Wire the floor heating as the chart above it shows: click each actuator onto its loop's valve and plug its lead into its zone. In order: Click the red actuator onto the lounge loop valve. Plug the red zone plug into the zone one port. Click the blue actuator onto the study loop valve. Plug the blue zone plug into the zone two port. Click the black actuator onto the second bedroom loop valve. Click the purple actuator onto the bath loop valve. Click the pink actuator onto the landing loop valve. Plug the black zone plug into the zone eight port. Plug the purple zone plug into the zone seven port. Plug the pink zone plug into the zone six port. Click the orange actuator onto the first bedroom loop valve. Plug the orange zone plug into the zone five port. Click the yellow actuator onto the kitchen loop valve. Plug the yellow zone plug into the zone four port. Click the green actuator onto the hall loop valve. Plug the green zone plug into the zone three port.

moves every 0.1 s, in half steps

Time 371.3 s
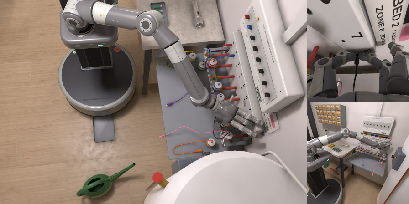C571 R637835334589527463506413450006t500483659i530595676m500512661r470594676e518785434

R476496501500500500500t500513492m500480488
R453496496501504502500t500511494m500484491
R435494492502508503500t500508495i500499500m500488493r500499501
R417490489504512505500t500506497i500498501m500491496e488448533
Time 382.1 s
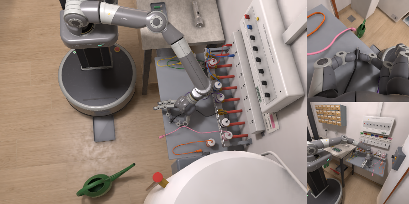C571 R554897353450575457427490567007t500482657i530610668m500512660r470615665e527811452

Rt500504499i500492505m500493497r500492505
Ri500492505r500492505
Ri500492504r500492505
Rm500492496r500492505
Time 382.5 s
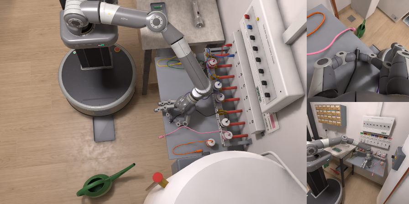C571 R554897353450575457426489567007t500482657i530600674m500512660r470613666e527811452

R499496498
R498484497496498498500i500497501r500492505
R493478495493492498500i500497501r500492505
R485484497491484495500t500505497r500492505
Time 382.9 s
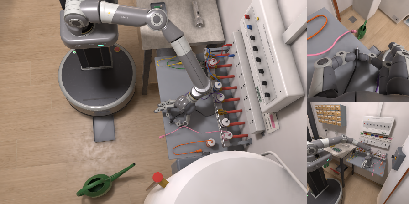C571 R553895352452575454424491565007t500482658i530595676m500511660r470606670e528808455

R476490496487476493500t500504498m500496498r500492504
R473492495485470491500m500495498r500492504e497472587
R472496494483470488500m500494497r500494503e496488585
R474500493479474483500t500505497m500493496e494496576
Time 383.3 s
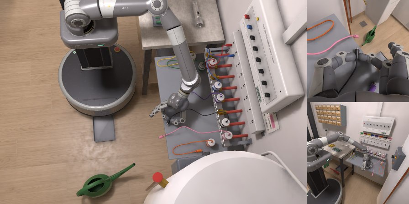C571 R548893351468572438412503548007t500482658i530594676m500512660r470597675e527802472

R475502494478480479500e492504570
R475504494479482476500t500506497m500492496e491516566
R477506493481484476500e491512550
R479506493483486478500e494500528
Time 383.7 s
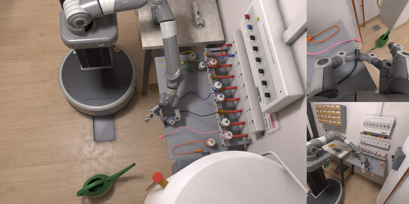C571 R544894349490565425409525533006t500482658i530594676m500512660r470595676e525804485

R485508497488490484500e497496512
R493510498493496491500
R500514497t500504498m500494497
R503518498t500503498i500504498m500496498r500503498
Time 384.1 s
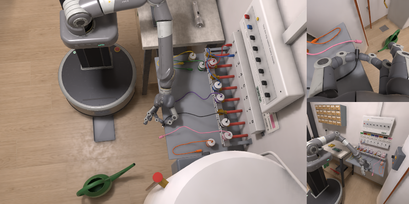C571 R542897348499560420410534528006t500482658i530594676m500512660r470595676e525804487

R504512499500498500500i500508497r500507497
R500508500i500509496r500508496
Rt500504498i500505497m500495498
Ri500499500r500501500
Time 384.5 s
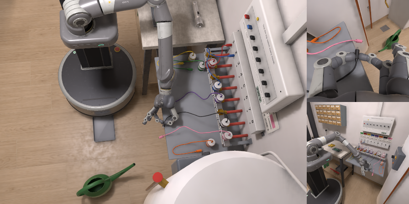C571 R543897348500560420410535527007t500482658i530603672m500511660r470603672e525804486

Rt500505498i500496502m500494497r500496502
Ri500495503m500493497r500494503
Rt500506498i500495503
R500508500t500503499i500499500m500496499r500500501
